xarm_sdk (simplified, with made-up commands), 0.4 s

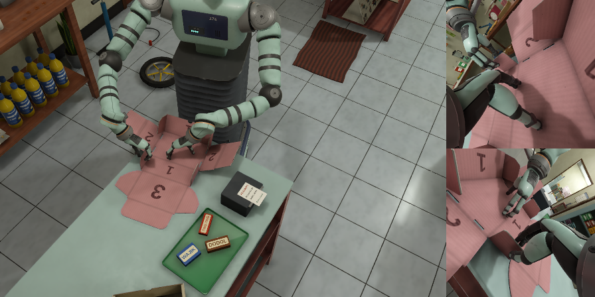R 619 -119 857, 12 0 -99, 10 99 1, 20, tips 13 23 105, 18 55 105, 5 55 105. L 548 12 817, 3 1 -100, -43 90 -1, 81, tips 13 8 104, 18 -86 105, 4 -87 105. Base. Camera 1463 382 2180, -58 -13 -80, -23 97 2
right.set_servo_cartesian([619.1, -119.1, 856.6, 179.4, 6.7, 174.0])
right.set_gripper_position(206)
right.move_thumb(13.0, 23.1, 104.6)
right.move_index(17.8, 55.3, 105.3)
right.move_middle(4.6, 55.1, 105.1)
left.set_servo_cartesian([548.4, 12.1, 816.7, -179.6, 1.7, -154.3])
left.set_gripper_position(850)
left.move_thumb(12.9, 8.4, 103.9)
left.move_index(18.0, -86.1, 105.3)
left.move_middle(3.8, -86.9, 105.2)
base.move(0.0, 0.0, 0.0)

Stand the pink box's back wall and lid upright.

right.set_servo_cartesian([625.0, -120.5, 856.6, 179.9, 3.3, 171.5])
right.set_gripper_position(205)
right.move_thumb(12.7, 23.6, 104.5)
right.move_index(17.8, 55.4, 105.3)
right.move_middle(3.8, 55.8, 105.1)
left.set_servo_cartesian([548.5, 12.0, 816.2, -179.6, 1.6, -154.4])
left.set_gripper_position(847)
left.move_index(18.1, -86.3, 105.3)
left.move_middle(3.7, -86.0, 105.1)
base.move(-0.1, 0.0, 0.0)
